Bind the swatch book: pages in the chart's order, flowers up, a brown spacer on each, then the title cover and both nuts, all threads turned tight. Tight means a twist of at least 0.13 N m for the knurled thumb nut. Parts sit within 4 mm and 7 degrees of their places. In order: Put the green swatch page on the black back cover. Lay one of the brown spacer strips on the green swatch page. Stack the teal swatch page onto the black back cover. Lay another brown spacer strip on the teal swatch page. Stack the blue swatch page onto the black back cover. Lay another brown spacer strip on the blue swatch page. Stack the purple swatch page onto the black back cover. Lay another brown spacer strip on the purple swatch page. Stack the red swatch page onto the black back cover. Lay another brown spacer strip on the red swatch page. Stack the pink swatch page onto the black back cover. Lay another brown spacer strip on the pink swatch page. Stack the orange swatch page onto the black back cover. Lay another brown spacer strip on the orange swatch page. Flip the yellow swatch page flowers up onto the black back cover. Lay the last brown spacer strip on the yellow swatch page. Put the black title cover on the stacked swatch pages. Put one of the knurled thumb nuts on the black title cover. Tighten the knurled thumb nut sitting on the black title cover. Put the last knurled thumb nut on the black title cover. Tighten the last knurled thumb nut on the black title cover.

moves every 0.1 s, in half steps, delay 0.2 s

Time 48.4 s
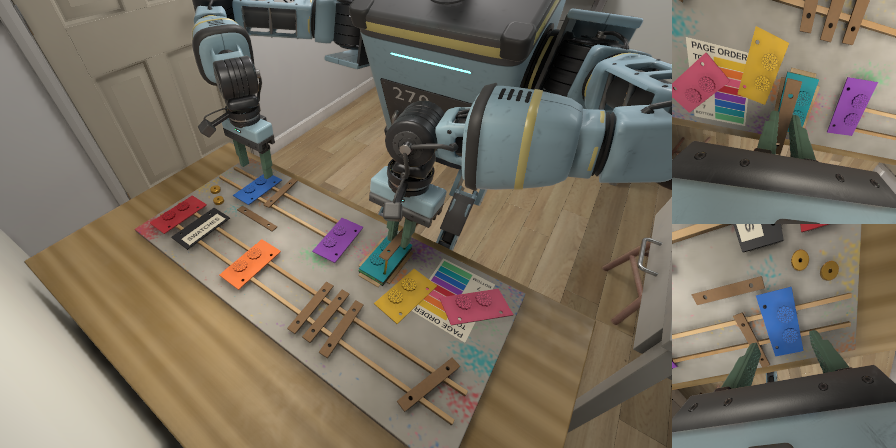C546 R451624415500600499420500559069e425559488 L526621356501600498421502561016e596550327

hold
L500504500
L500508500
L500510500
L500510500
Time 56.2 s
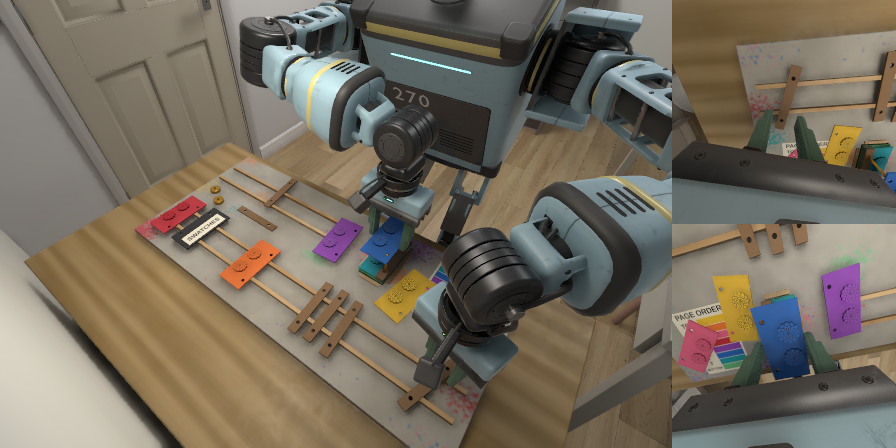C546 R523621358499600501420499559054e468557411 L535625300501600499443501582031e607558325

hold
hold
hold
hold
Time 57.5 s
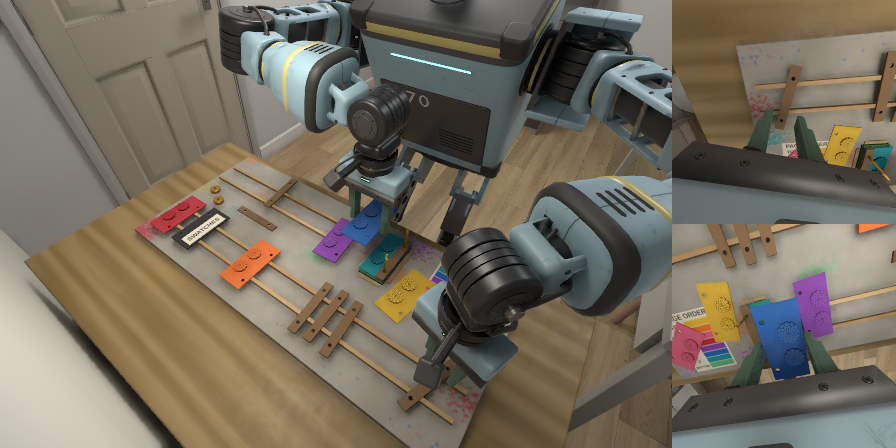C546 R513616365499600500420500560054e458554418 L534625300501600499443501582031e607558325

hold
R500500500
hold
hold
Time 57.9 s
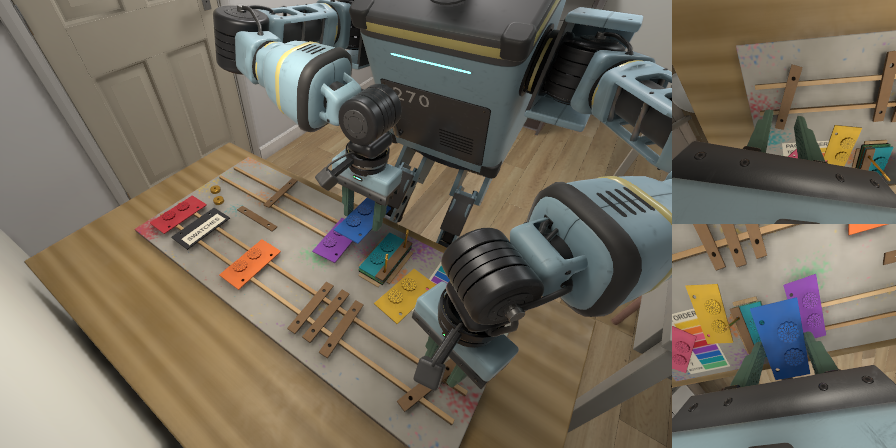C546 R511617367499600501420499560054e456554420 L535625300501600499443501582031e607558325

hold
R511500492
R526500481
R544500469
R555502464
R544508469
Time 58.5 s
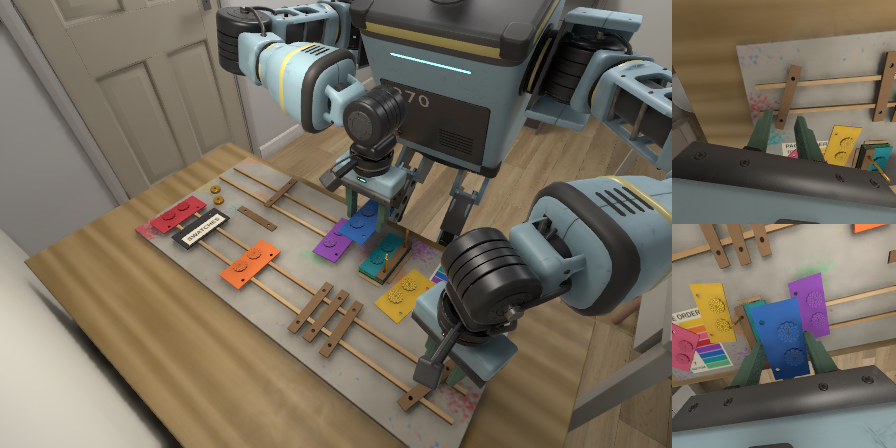C546 R515617364499600501420499560054e461554416 L534625300501600499443501582031e607558325

R524514482
R510510493
hold
hold
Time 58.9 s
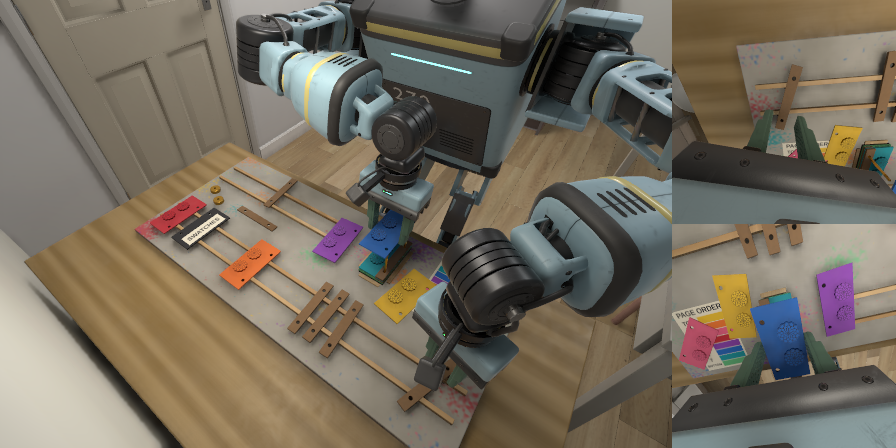C546 R523619359499600501420499559054e467556411 L535625300501600499443501582031e607558325

hold
R500502500
R500506500
R500510500
R500510500
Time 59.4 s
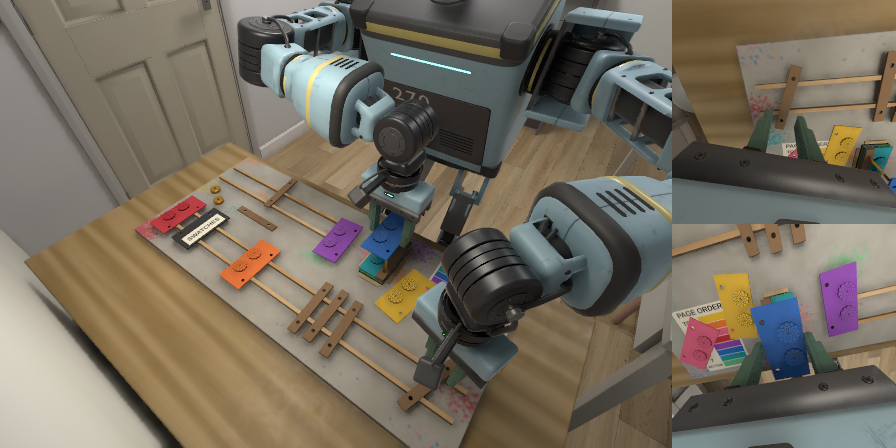C546 R523620359499600501420499559054e467557411 L535625300501600499443501582031e607558325

R500510500
R500510500
R500510500
R500510500
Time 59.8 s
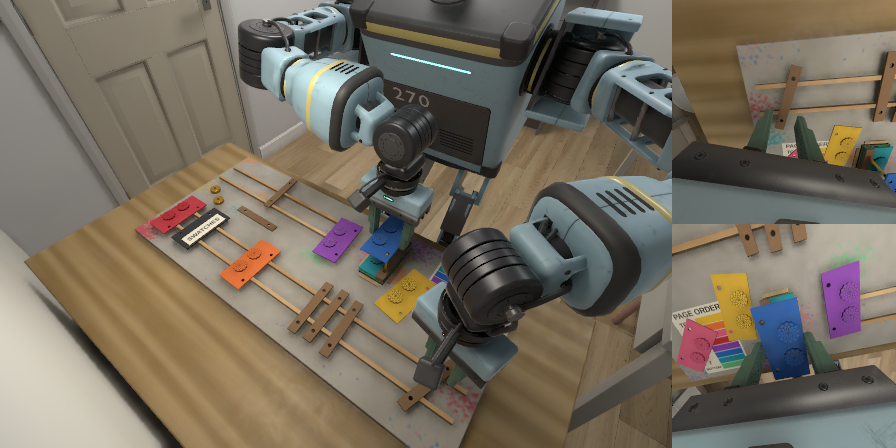C546 R523622359499600501420499559054e467558411 L535625300501600499443501582031e607558325

R500508500
R500508500
R500506500
R500504500
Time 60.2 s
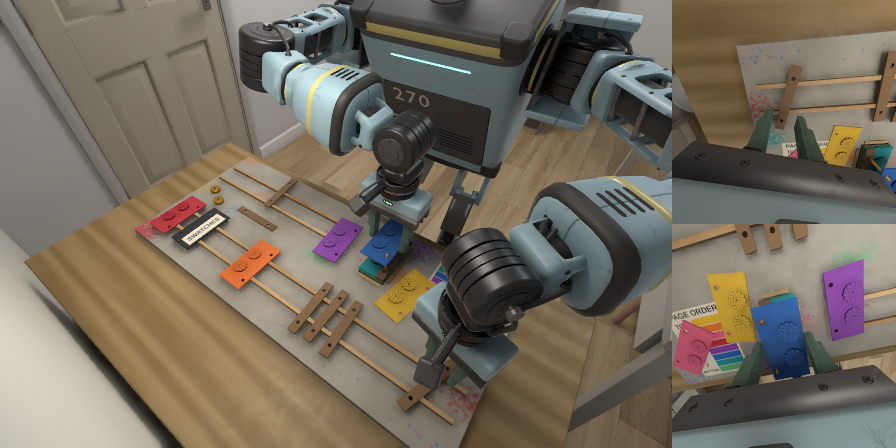C546 R523624359499600501420499559054e467559411 L535625300501600499443501582031e607558325

hold
hold
hold
R500516503
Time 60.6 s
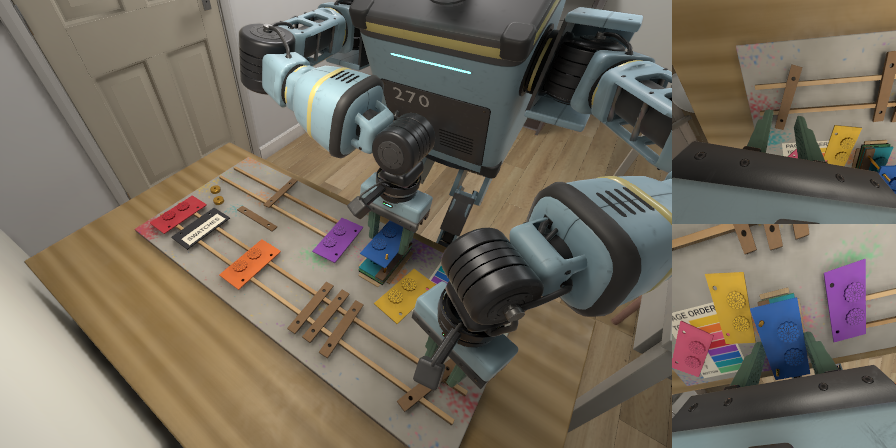C546 R523625359499600501420499559054e467559411 L535625300501600499443501582031e607558325

R500532503e502508499
R500538500
R500536500
R500526500
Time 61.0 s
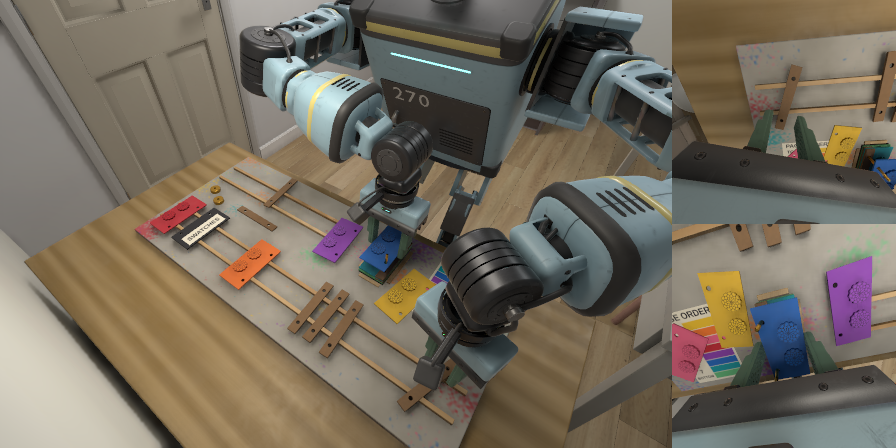C546 R523629359499600501420499560054e467560411 L534625300501600499443501582031e607558325

R500510500500502500511
hold
hold
hold
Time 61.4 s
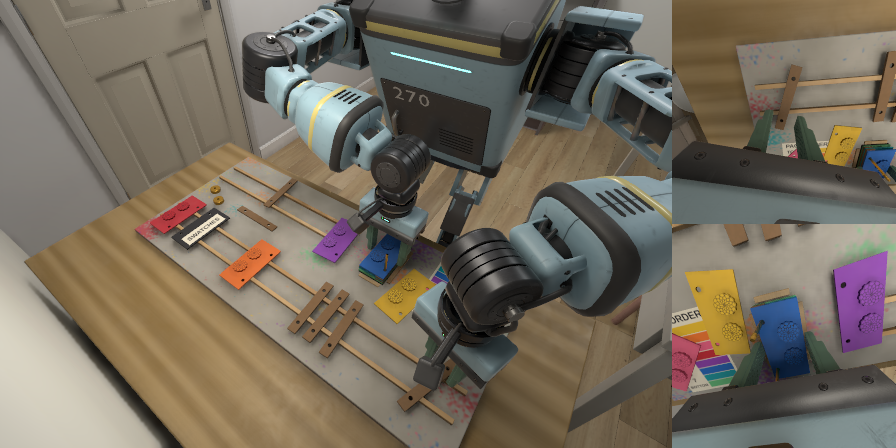C546 R523633359499600501420499560065e468563410 L535625300501600499443501582031e607558325

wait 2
R500486500
R500466500
R498442501
R494426502500502500466
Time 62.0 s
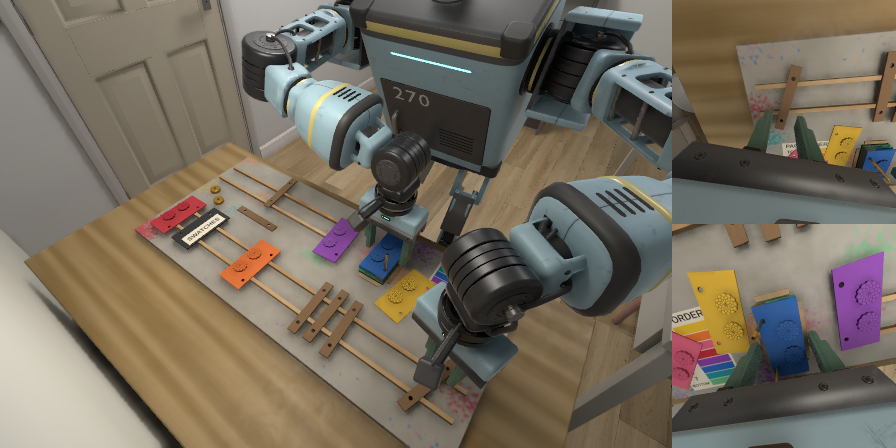C546 R523631359499600501420499560065e468562410 L535625300501600499443501582031e607558325

R477436510500514500500
R454460519500530500500
R426482531500550500500
R403496540500564500500
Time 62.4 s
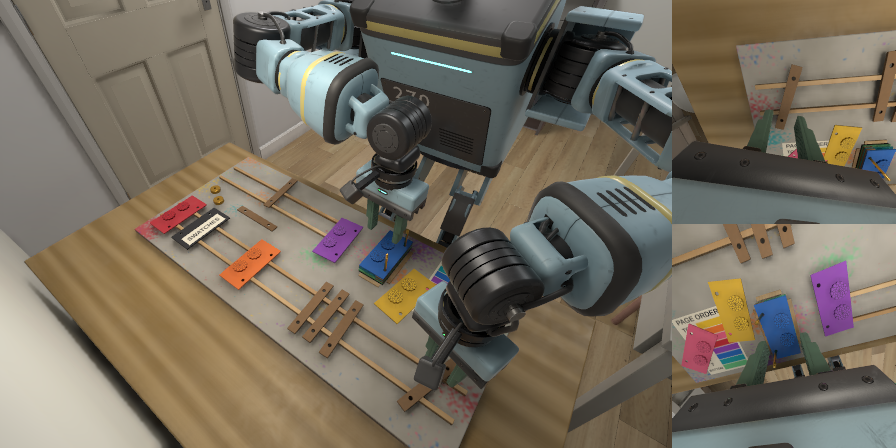C546 R520618361499600500425499566037e465555413 L535625300501600499443501582031e607558325

R390500547500572500500e423486570
R386500548501574502500
R387500549501574502500
R387500549500574500500
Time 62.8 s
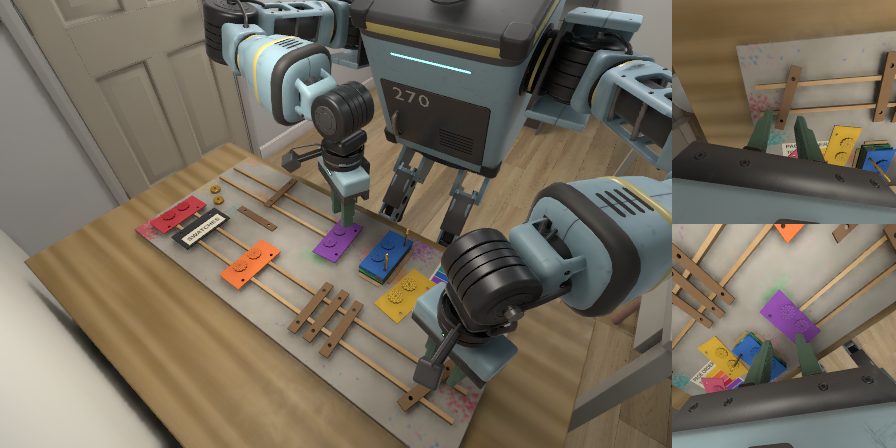C546 R498616369500600500465500594031e450552425 L534625300501600499443501582031e607558325

R386502548500576500500
R386504548501574502500e454496582
R393520545501570502500e463502578
R405536541501562502500
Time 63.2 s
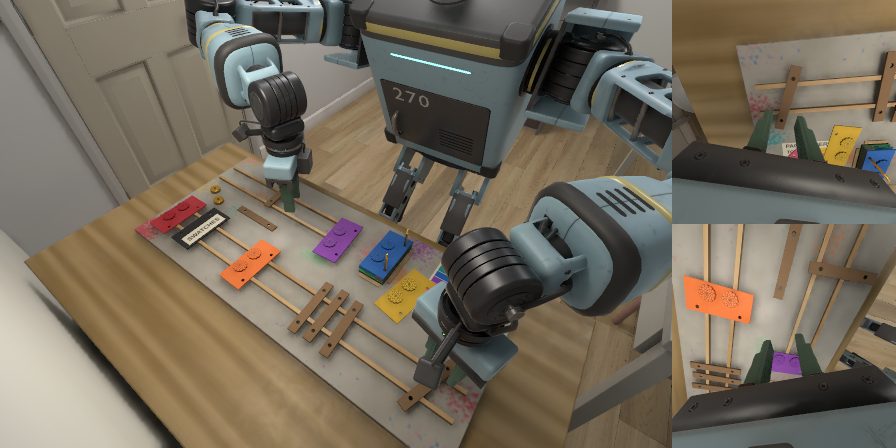C546 R474617380500600501521499598031e436552443 L534625300501600499443501582031e607558325

R431542531501546502500
R457536519500528500500
R480522507500512500500
hold
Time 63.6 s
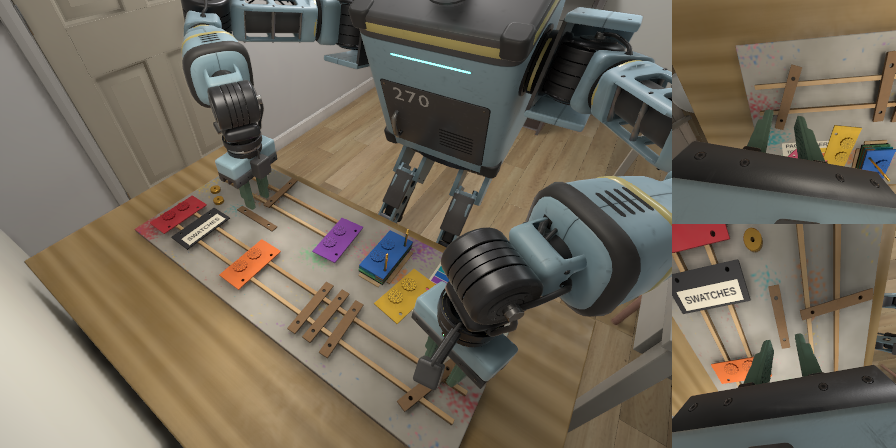C546 R455625387500600501559499580031e429555459 L534625300501600499443501582031e607558325

hold
hold
hold
hold
hold
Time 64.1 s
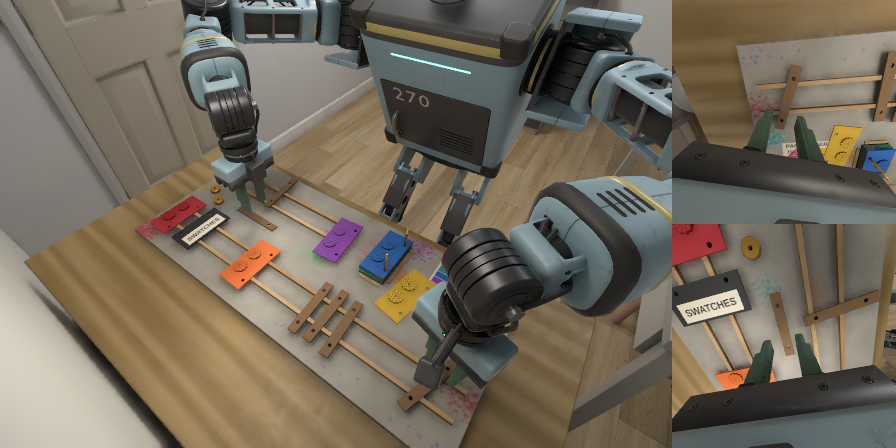C546 R454625388500600501560499580031e429556459 L535625300501600499443501582031e607558325

R502510499496500498500
R502522496494500495500
R502540496
R500550497
R501546502
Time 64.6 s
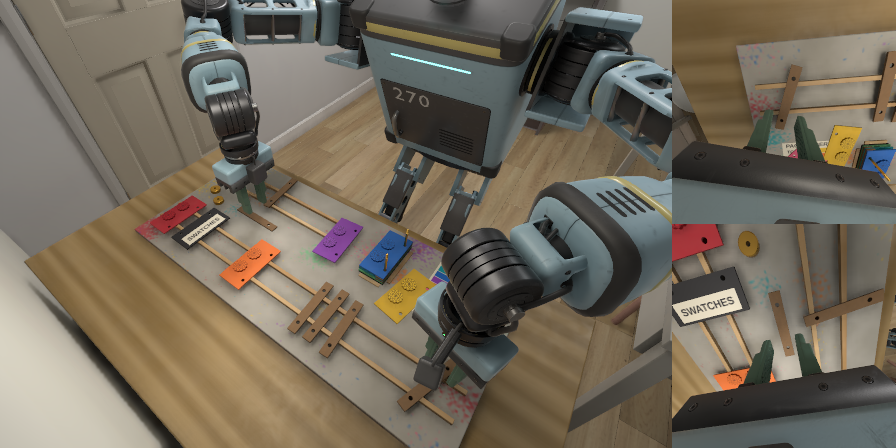C546 R454629387502600498560500580031e429559459 L535625300501600499443501582031e607558325

R501530502
R500516500
R500508500
hold
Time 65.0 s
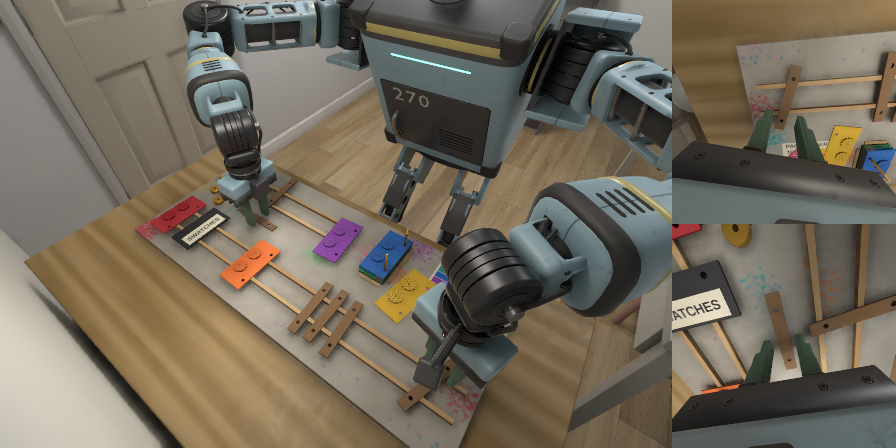C546 R455637387503600498560500580031e429562459 L535625300501600499443501582031e607558325

hold
R500502500500500500480
hold
hold
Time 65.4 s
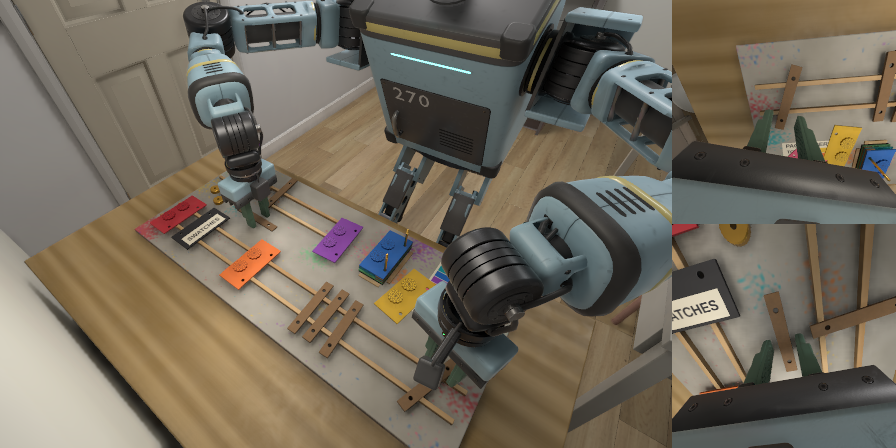C546 R455637387502600498560500580022e429562459 L535625300501600499443501582031e607558325

hold
hold
R500502500500500500495
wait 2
R504486499500496500500
R514466495500490500500e504476492
R540432483500476500500
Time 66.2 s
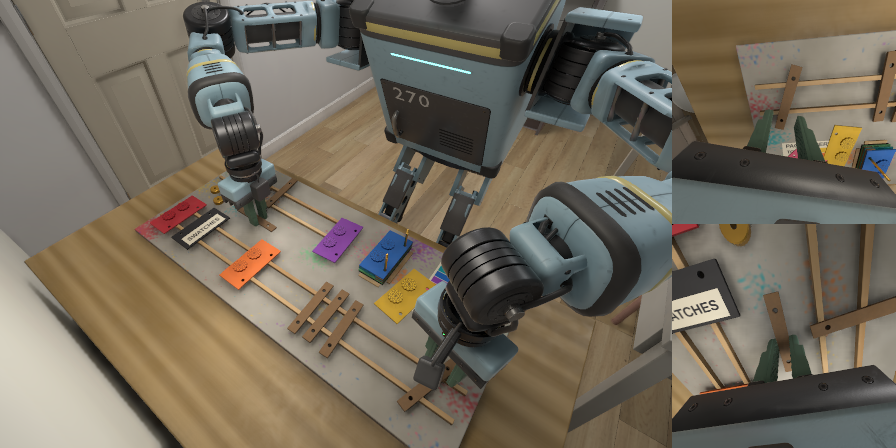C546 R455637387502600498560500580016e429562459 L535625300501600499443501582031e607558325

R568410471500460500500
R594414462498444501500
R611432455498432501500
R619460452500426500500e548478414
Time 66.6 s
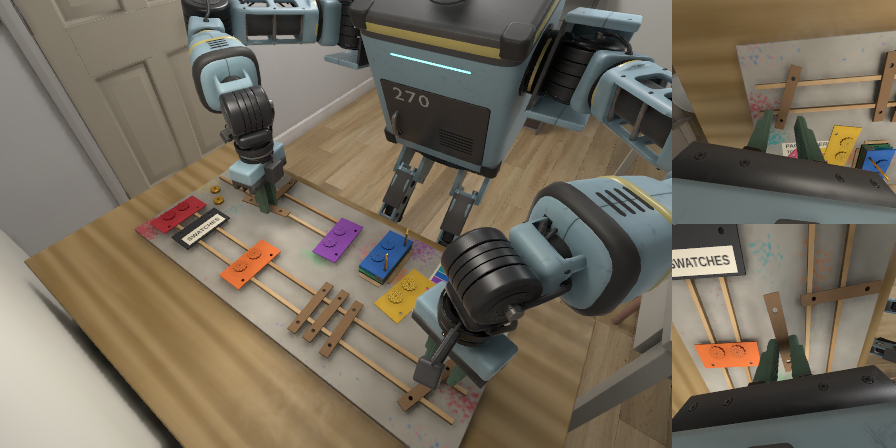C546 R468620382502600498534501594016e432554451 L535625300501600499443501582031e607558325

R620484450500426500500e557488410
R620498450498426501500e565502409
R619502452497428500500e568504417
R619500451497428500500
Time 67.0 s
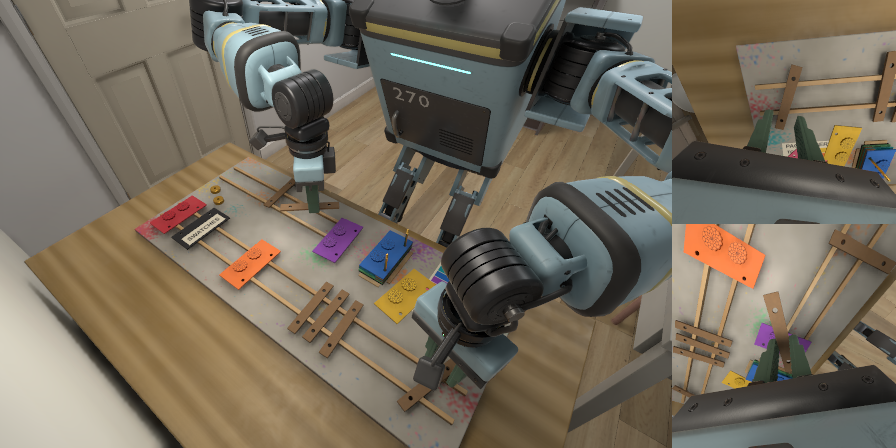C546 R491615373502600499486501599016e441550436 L535625300501600499443501582031e607558325

R617500453498428501500
R606504458498434501500
R591508465497444500500
R560518477497462500500
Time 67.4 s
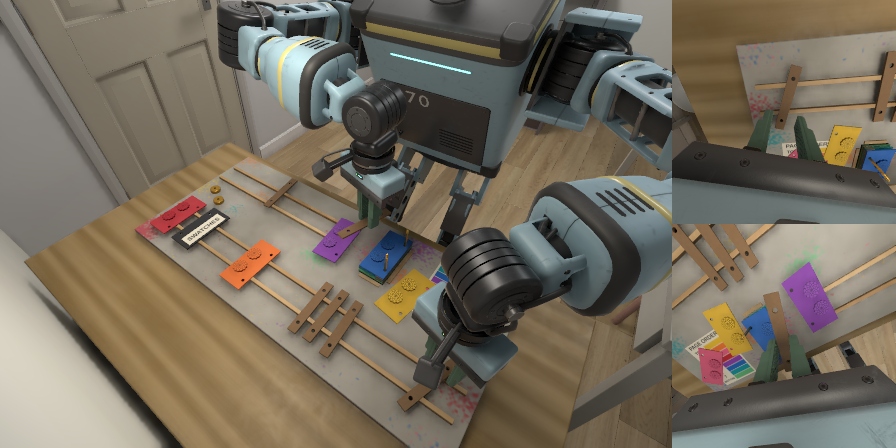C546 R519615361502600499432502574016e462553415 L535625300501600499443501582031e607558325

R533526488498480501500
R511520494500492500500
hold
R500500500
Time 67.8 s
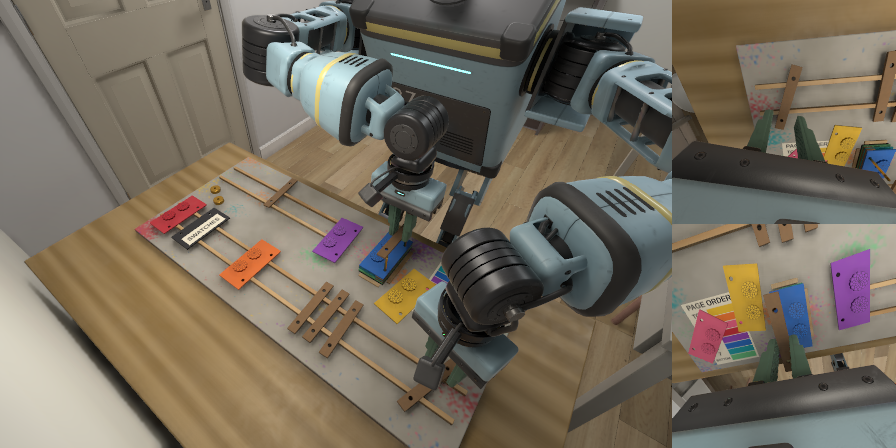C546 R528619358502600499419502559016e470556410 L535625300501600499443501582031e607558325

hold
R500500500
R500504500
R500508500
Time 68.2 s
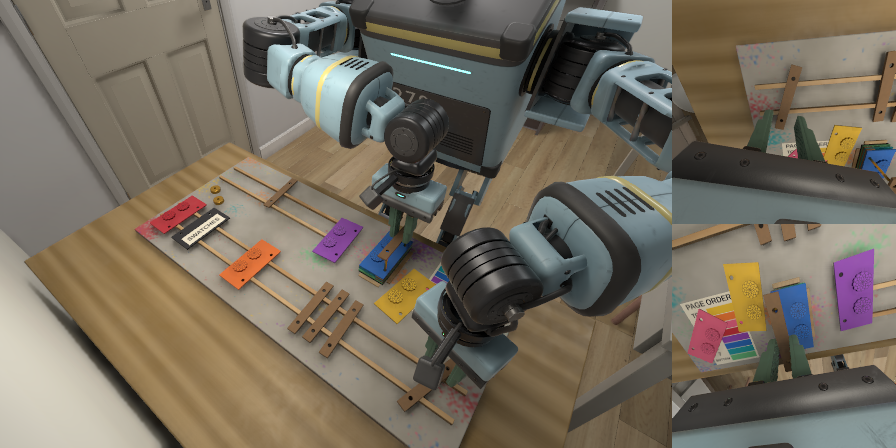C546 R529619358502600499420502559016e470556410 L535625300501600499443501582031e607558325

R500510500
R500510500
R500510500
R500510500
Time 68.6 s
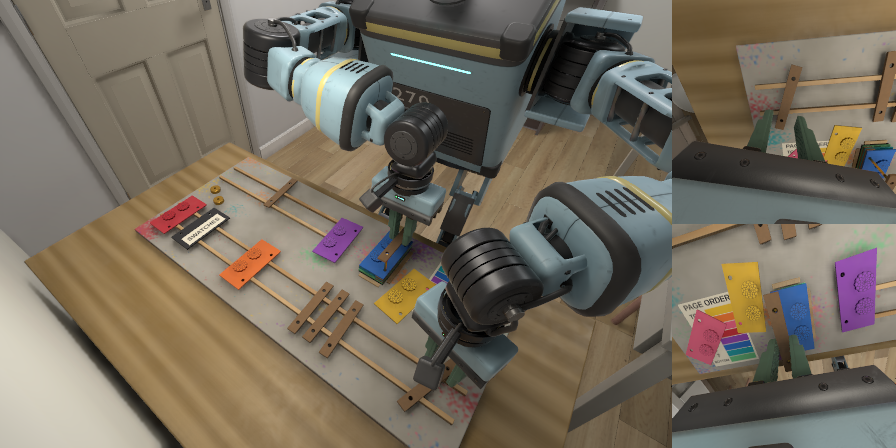C546 R529621358502600499420502559016e470557410 L535625300501600499443501582031e607558325

R500510500
R500510500
R500510500
R500508500
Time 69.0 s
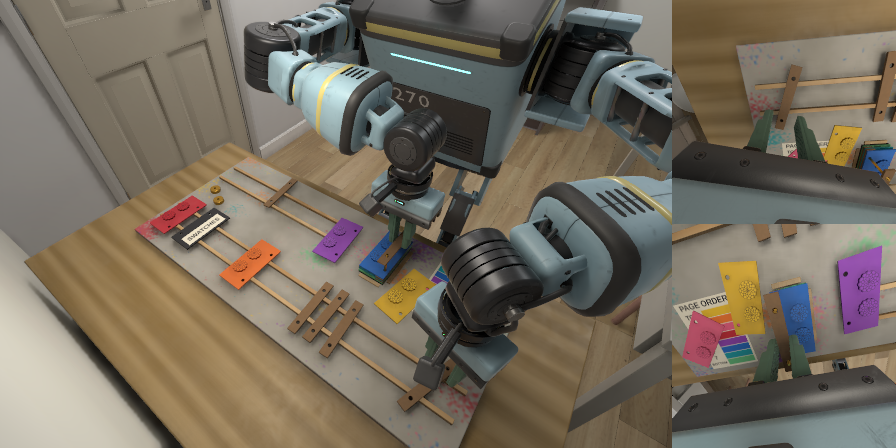C546 R529623358502600499420502559016e470558409 L535625300501600499443501582031e607558325

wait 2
R500500500
hold
R500502500
R500512500
R498524501500498500500
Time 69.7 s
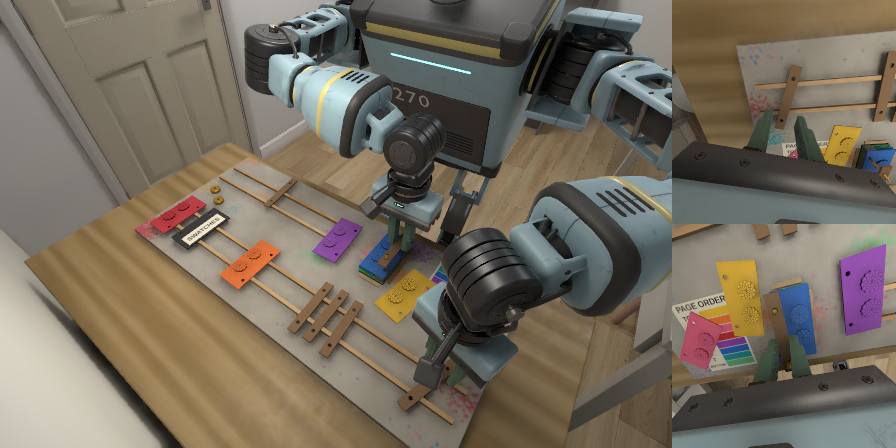C546 R529625358502600499420502559016e470559409 L535625300501600499443501582031e607558325

R498530501
R500528500
R499518498
R500508500500500500510
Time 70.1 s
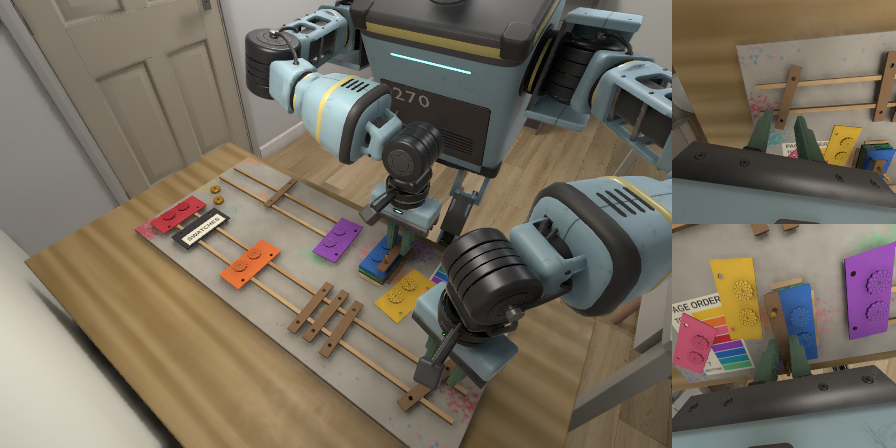C546 R528630358502600499419502559016e470562409 L535625300501600499443501582031e607558325

R500502500500500500508
hold
hold
hold
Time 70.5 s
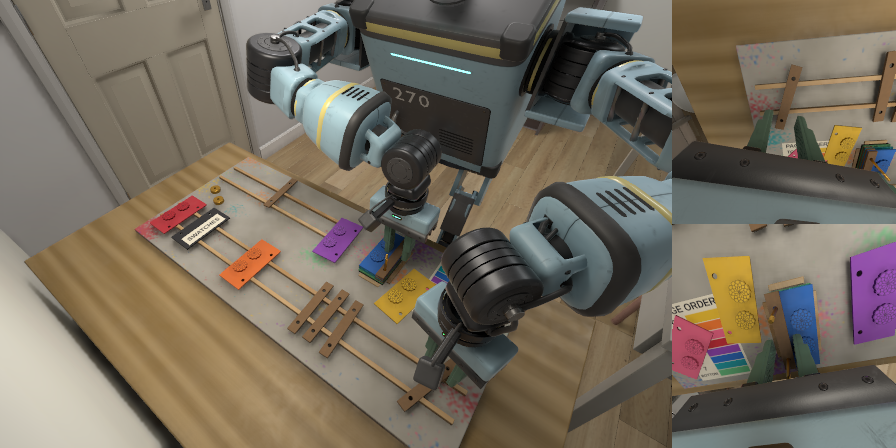C546 R528631358502600499419502559024e470563409 L535625300501600499443501582031e607558325

hold
R500488500
R500470500
R498450501
R494438502500500500540
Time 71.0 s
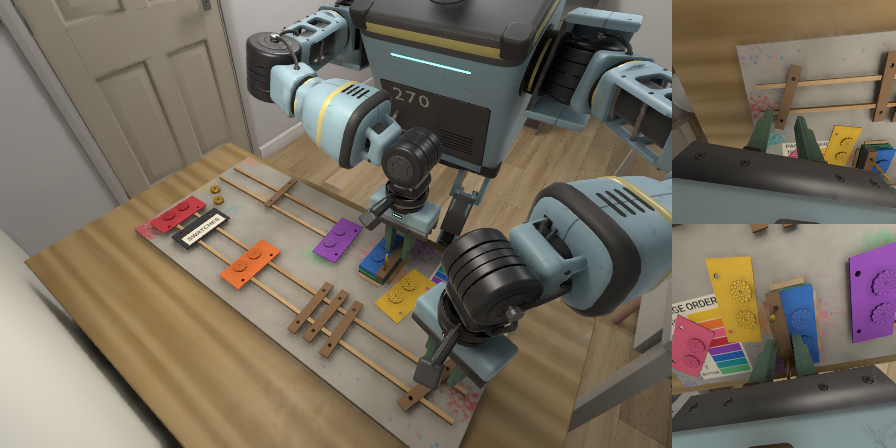C546 R528628358502600499419502559024e470561409 L535625300501600499443501582031e607558325

R480450510500500500540
R462470519500498500537e465474524
R435488533501496502500
R415498543501494502500
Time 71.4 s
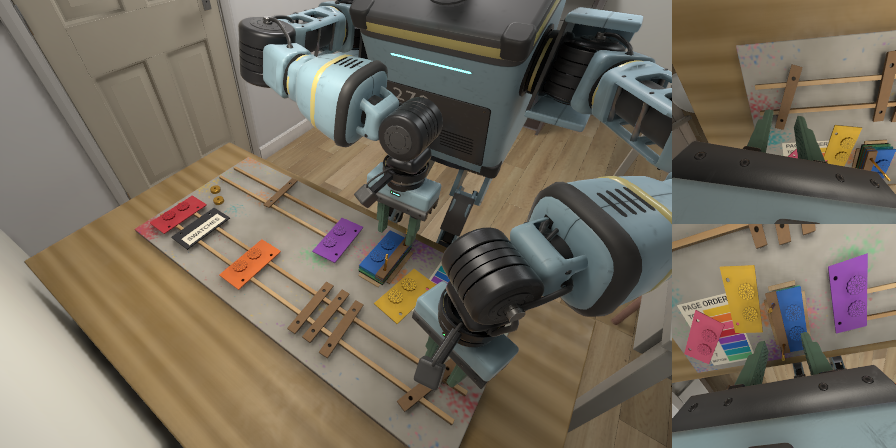C546 R524618360502600499419502558061e465555412 L535625300501600499443501582031e607558325

R407510547504494502500
R415518543504494502500
R440526533
R464528519501498502500
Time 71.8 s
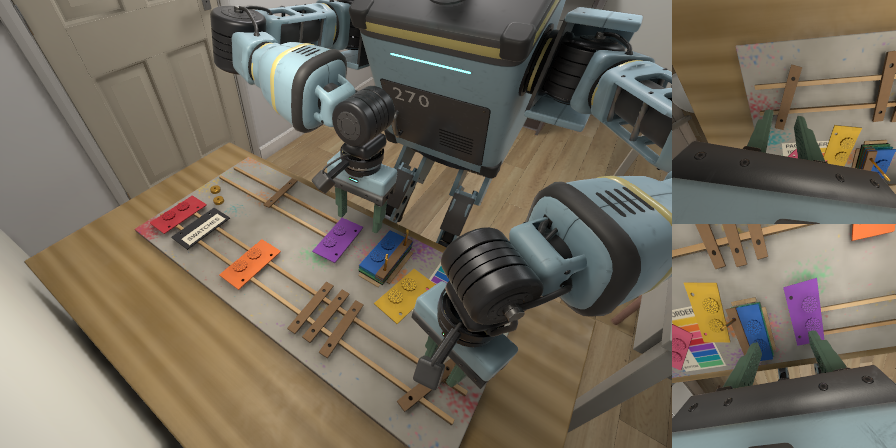C546 R505620369500600500416500555069e451555424 L534625300501600499443501582031e607558325

R483518508
hold
R500500500
hold
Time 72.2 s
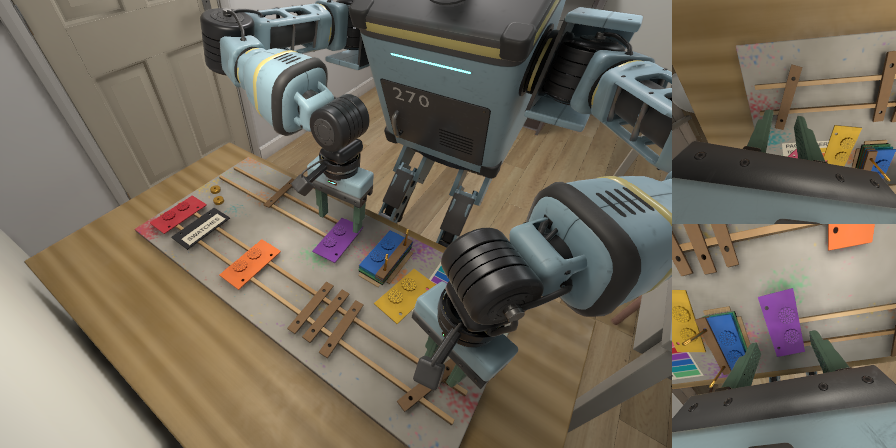C546 R500623372500600500416500554069e447557427 L535625300501600499443501582031e607558325

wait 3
R494510495
R489524488499498498500
R490542490
R495552496
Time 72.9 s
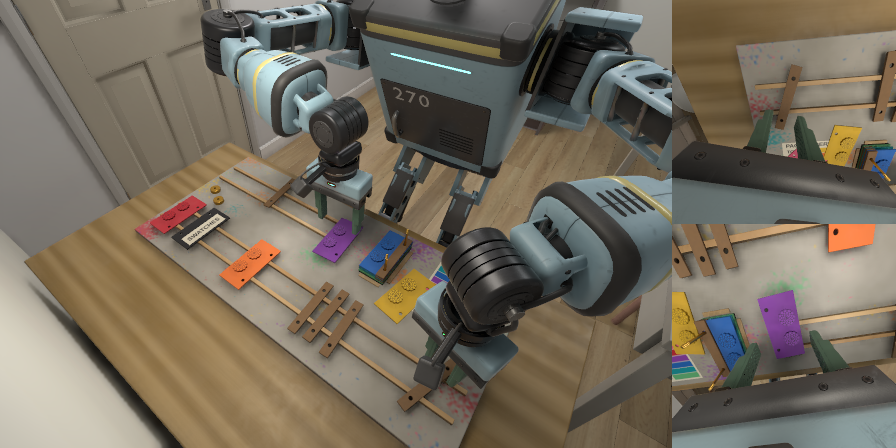C546 R499626371500600500415500553069e447559427 L535625300501600499443501582031e607558325

R500546500
R500530500e505510494
R500516500
R500508500
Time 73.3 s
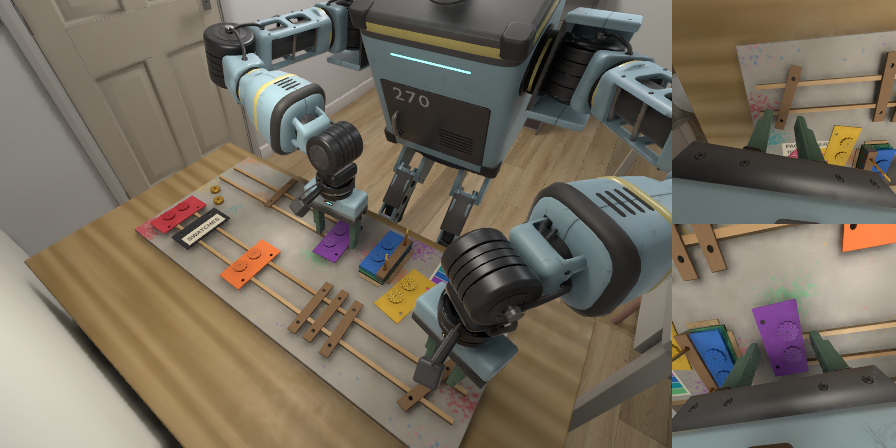C546 R499634370501600500415500553069e447563426 L535625300501600499443501582031e607558325

hold
R500502500500500500480
hold
hold
hold
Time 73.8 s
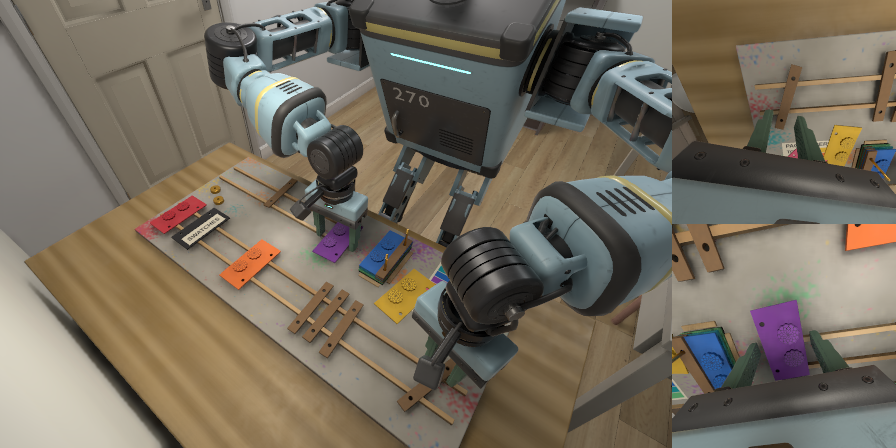C546 R498636370500600500415500553065e448563426 L535625300501600499443501582031e607558325

hold
R503502500502500499495
hold
hold
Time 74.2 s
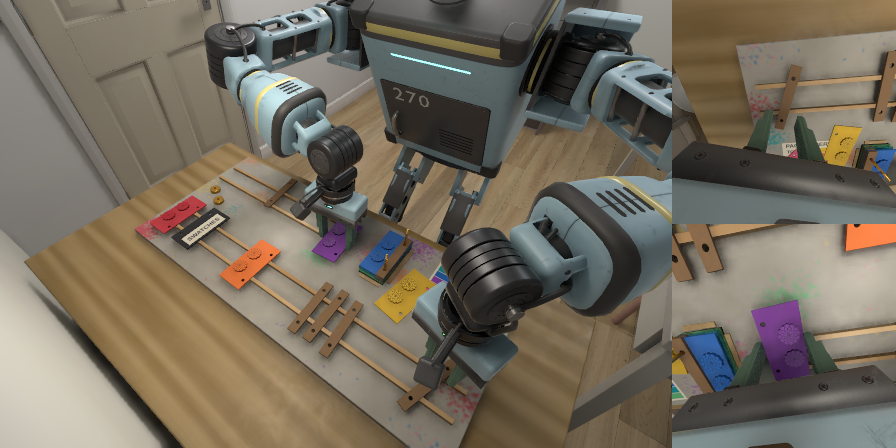C546 R499636370500600500415500553054e448563426 L535625300501600499443501582031e607558325

R500502500
R502500499
R506484498
R516462491
R542430476498504501500
R571412462500508503500
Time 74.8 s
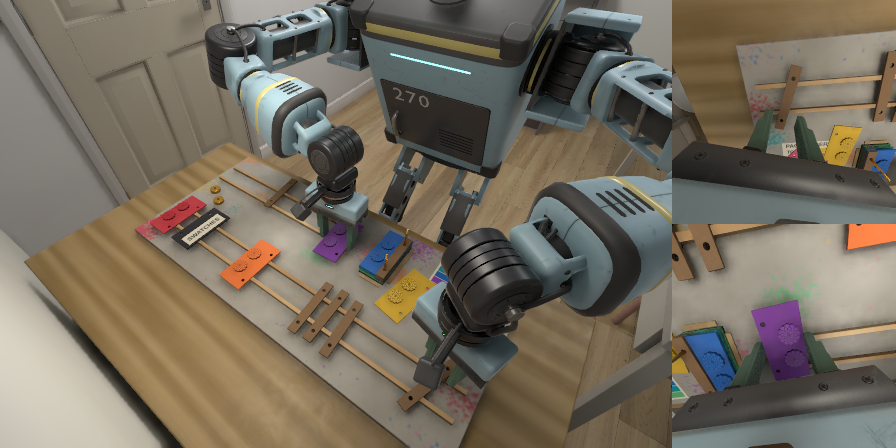C546 R500633370501600501415500553054e449562425 L535625300501600499443501582031e607558325

R591426455500508503500
R591456455501506502500
R565490467500506500500
R536512481
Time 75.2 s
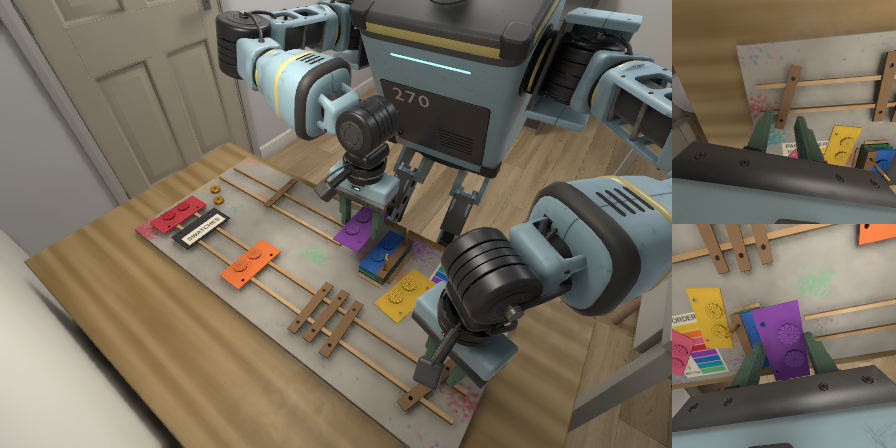C546 R516618362499600501418499557054e463555414 L535625300501600499443501582031e607558325

R514514492
R503506498
hold
hold
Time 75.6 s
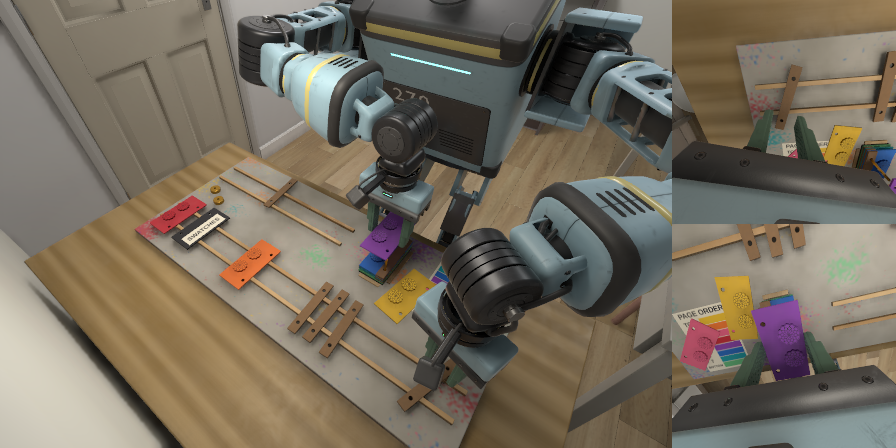C546 R523619358499600501419499559054e467556411 L535625300501600499443501582031e607558325

hold
R498504501
R498508501501500502500
R500510500
R502510499
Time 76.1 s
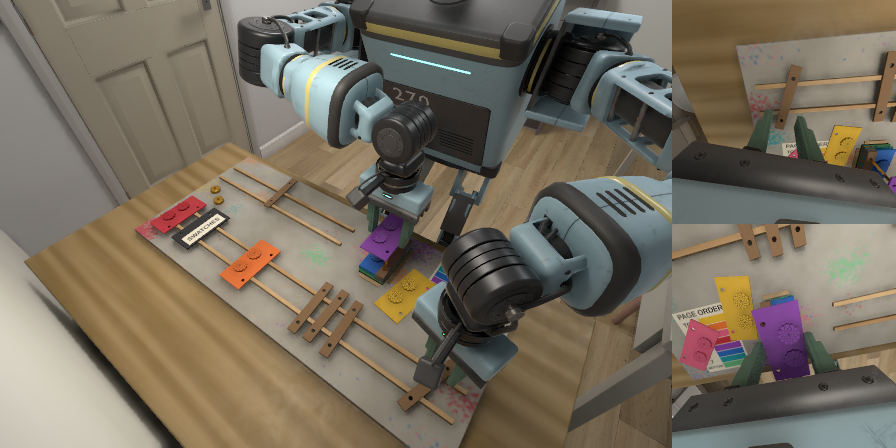C546 R522620358499600501419498559054e467557411 L535625300501600499443501582031e607558325

R500510500e502500499
R500510500e502500499
R500510500e500502500
R500510500
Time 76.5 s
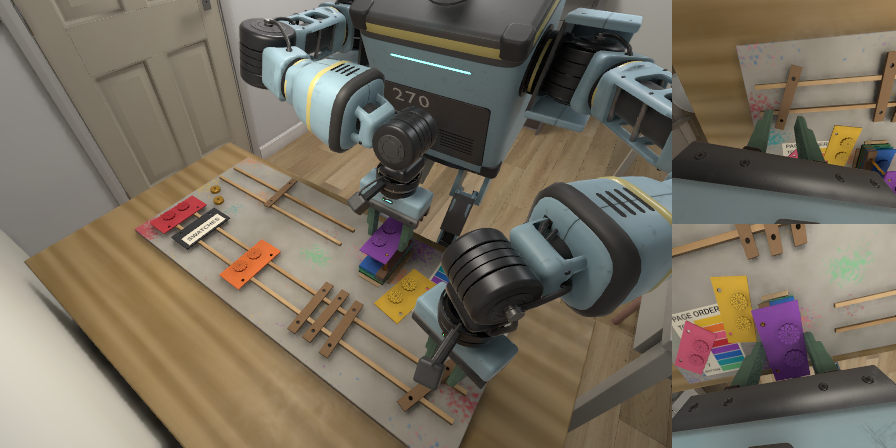C546 R523622358498600501419498559054e468557411 L535625300501600499443501582031e607558325

R498508501
R500508500
R500506500
hold
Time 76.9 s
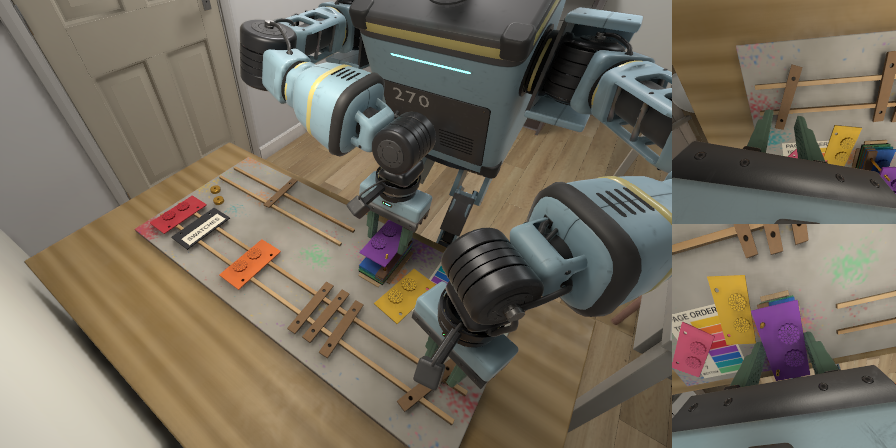C546 R522624358498600501419498559054e468558411 L535625300501600499443501582031e607558325

hold
hold
R500512500 L492510496500502500500
R500526500 L484524492501504502500
R500532500 L485542494
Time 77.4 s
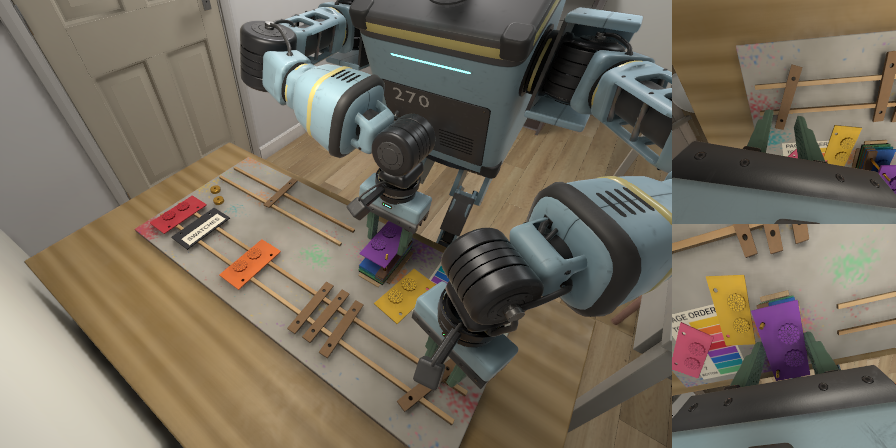C546 R523624358498600501419498559054e468559411 L534625300501600499443501582031e606559325

R500528500 L491552494500502500500
R500520500 L496546498
R500510500 L500530500
L500516500
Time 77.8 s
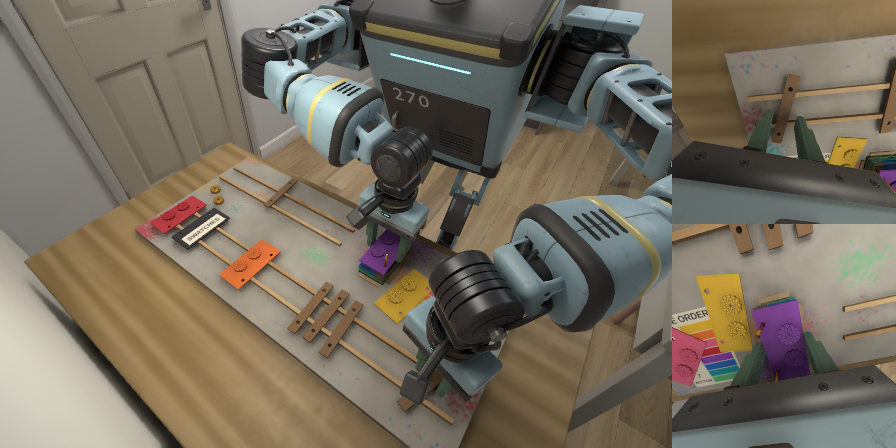C546 R523631358498600501419498559054e468562410 L532635298500600500445501584031e603564325

R500500500 L500508500
L500502500
hold
R500500500500500500511 L500500500500500500480
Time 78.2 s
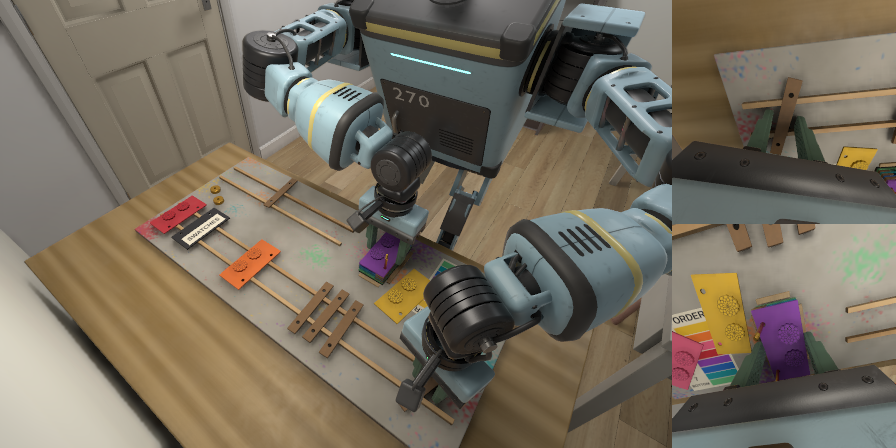C546 R523631358498600501419498559054e468562410 L532638298500600499445501584031e603565325

hold
hold
hold
hold
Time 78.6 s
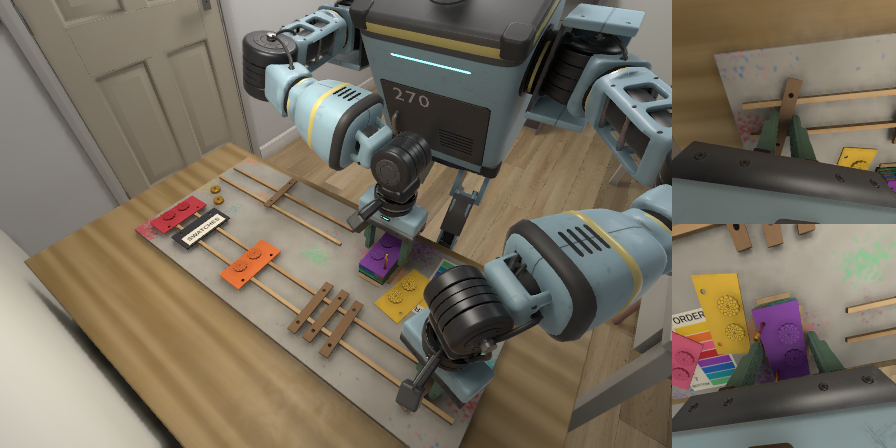C546 R523631358498600501419498559065e468562410 L532638298500600499445501584016e603565325

hold
R500484500
R500466500
R497444500
R490432503502500499504 L500498500
R469444508 L501486504
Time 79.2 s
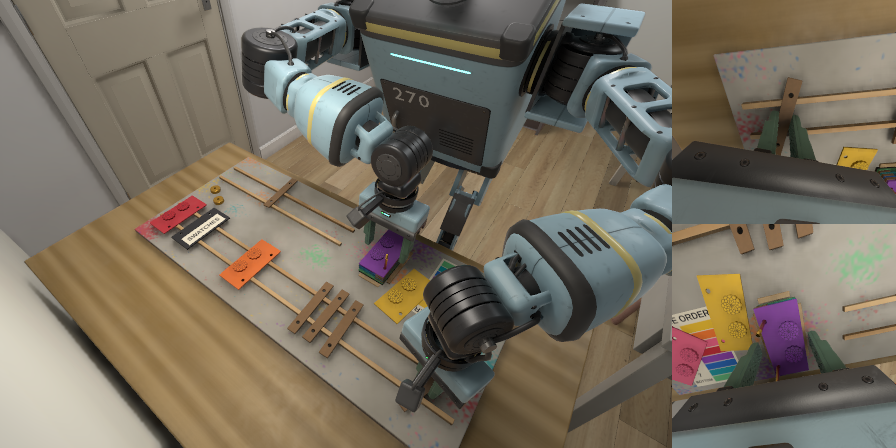C546 R522627358498600501419498559065e468559411 L532638298500600499445501584016e603565325

R444468519500500500500 L498468511500498500500e508476501
R413488527 L495442534500494500500
R392496533 L491422562500490500500
R383502537e423494570 L490420590500486500500
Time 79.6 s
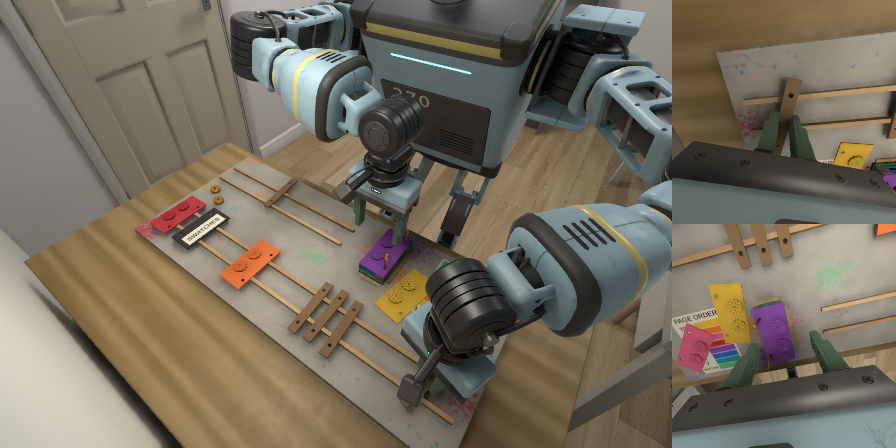C546 R514616361499600501419498559069e458554417 L532633300500600499444501583016e604561325

R382502538 L489432608502482499500
R380500537500500500500 L489460616500482497500e495466504
R380500537 L487484620500480497500e484478505
R380500537500502500500 L485496621502480499500e478484504
